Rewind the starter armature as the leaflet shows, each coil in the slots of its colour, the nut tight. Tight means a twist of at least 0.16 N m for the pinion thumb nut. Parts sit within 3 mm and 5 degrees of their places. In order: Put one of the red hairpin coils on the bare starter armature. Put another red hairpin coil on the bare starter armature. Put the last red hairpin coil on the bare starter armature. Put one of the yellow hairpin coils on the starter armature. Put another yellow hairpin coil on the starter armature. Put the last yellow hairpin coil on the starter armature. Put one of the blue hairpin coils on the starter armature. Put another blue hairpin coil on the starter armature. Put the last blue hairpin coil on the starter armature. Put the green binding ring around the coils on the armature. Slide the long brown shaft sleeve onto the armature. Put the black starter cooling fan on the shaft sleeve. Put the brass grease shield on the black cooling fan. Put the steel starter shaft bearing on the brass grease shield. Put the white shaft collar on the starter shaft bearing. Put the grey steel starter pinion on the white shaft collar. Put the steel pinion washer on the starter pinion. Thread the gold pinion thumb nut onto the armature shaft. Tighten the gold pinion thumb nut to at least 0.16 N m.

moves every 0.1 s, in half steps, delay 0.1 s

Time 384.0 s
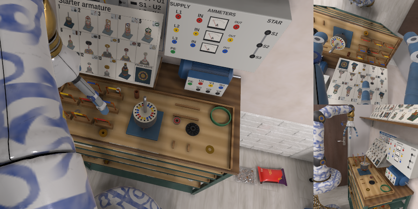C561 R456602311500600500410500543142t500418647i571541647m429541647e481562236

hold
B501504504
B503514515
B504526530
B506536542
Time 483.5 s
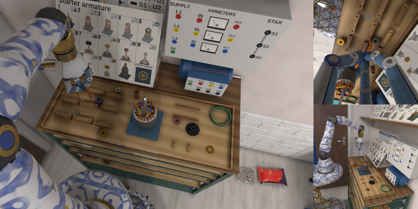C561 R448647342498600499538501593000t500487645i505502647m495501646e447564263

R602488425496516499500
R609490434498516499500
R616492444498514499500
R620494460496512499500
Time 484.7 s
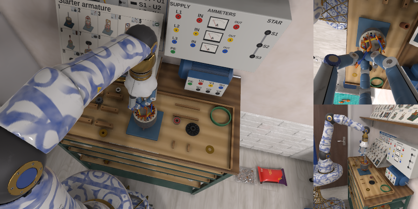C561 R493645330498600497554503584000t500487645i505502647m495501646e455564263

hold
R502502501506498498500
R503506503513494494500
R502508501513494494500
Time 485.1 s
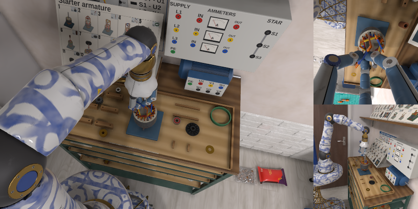C561 R493646331500600501553499585000t500487645i505502647m495501646e455563261

R501510502
R501510502504500499500
R500510500
R501510498
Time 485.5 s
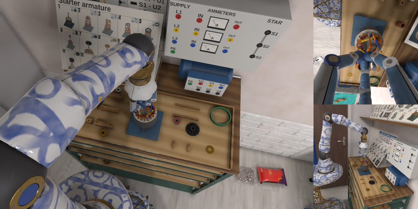C561 R493648331502600505551495586000t500487645i505502647m495501646e456563259

R502510499
R501508502
hold
hold
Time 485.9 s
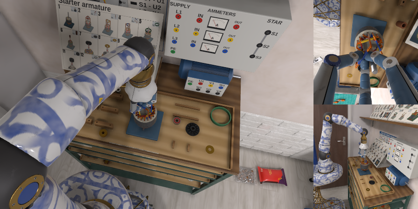C561 R493650331501600505552495586000t500487645i505502647m495501646e456563260

R499514498
R500528500
R500536500501500498500
R500538500505500497500
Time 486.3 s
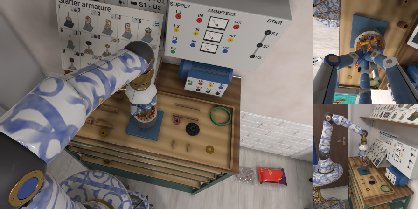C561 R493655331502600505552494586000t500487645i505502647m495501646e455563261

R499534498
R500526500
R501518502
R500510500t500509496i484492490m515493491
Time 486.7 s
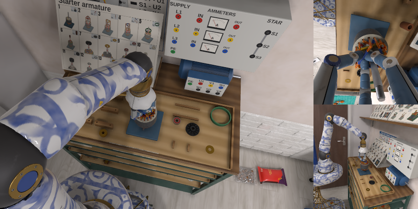C561 R493661331503600507551492585000t500487645i505502647m495501646e455564263

Rt500503499i494497497m505497497
R500500500t500499500i501500500m499500500
Rt500499500m499500500
Rt500498499i501500499m499500499
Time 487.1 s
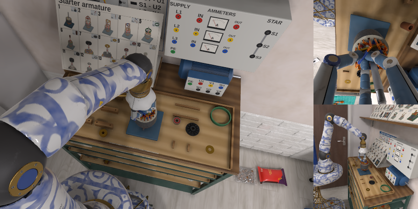C561 R493661331503600507551492585004t500485645i507503647m493503647e455564263

Rt500497500i502500499m498501499
Rt500495500i505502499m495503499
Rt500493501i508505500m493505500
Rt500493502i506505500
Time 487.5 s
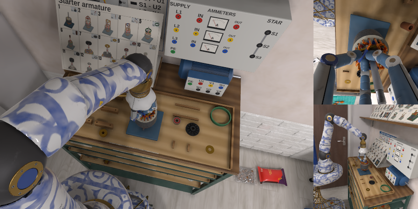C561 R493661331503600507551492585015t500481645i512506646m488506646e455564263

Rt500493502
Rt500494502m499502500
Rt500494502
Rt500495502m500501500
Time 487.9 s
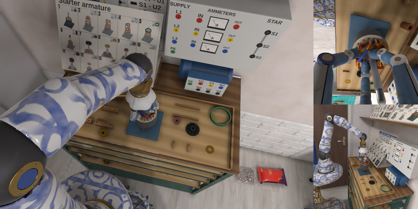C561 R493661331503600507551492585022t500476647i514508646m486508646e455564263

Rt500500501
Rt500505499
Rt500507499
Rt500506499
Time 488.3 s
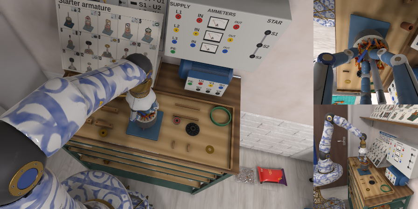C561 R493661331503600507551492585020t500478647i514508646m486508646e455564263

Rt500505500
hold
R500492500t500495500i505503500m494503500
R500472500t500488499i510506500m489506500
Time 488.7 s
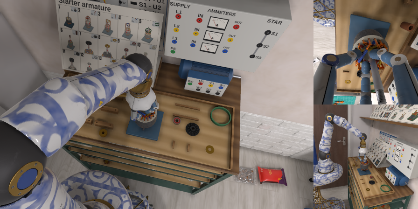C561 R493661331503600507551492585020t500481647i515509646m485509646e455564263

R514460505t500483499i514508500m486508500
R546464517t500483500i516509500m484509500
R578480529t500484500i516509500m484509500
R601504535t500484500i517509500m484509500
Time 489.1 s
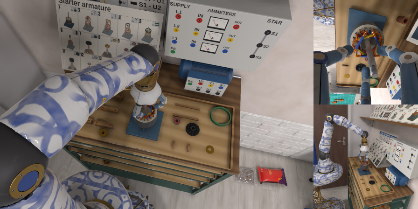C561 R502654334503600507551492585061t500460646i532519647m467519646e455565267

R615522534500496500500t500483500i516509500m484509500
R620534532500486500500i512507500m488507500
R621540526498478499500
R620542522498472499500e571560578
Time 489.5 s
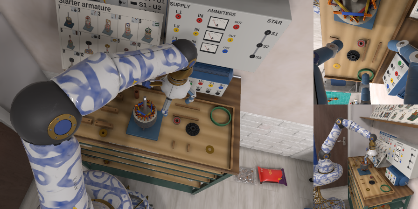C561 R529661341502600505542495591096t500444646i549528647m451528646e464575288

R619544518498468499500e580564568
R620548514498464499500e591568552
R619552510498462499500e597572538
R616556506498464501500e599578529
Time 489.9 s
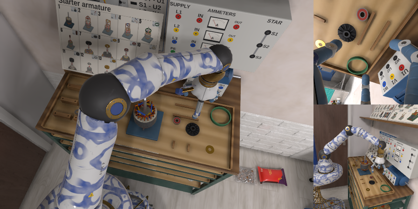C561 R554671343500600501517499599097t500444646i549528647m451528646e483590300

R611558504500466500500
R599560498500472500500
R579556495499478498500
R551548497499486498500
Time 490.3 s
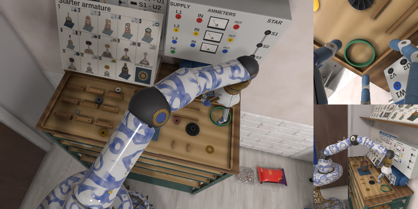C561 R571681343499600499499501600097t500444646i549528647m451528646e502607302

R527536499
R510518499501498498500
R502504501
hold
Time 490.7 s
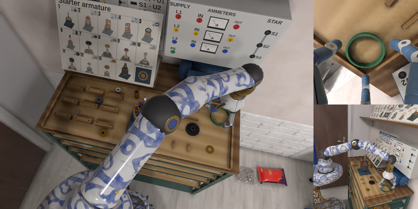C561 R575686343500600500496500600097t500444646i549528647m451528646e505611302

hold
R502508499
R502518499
R502524501
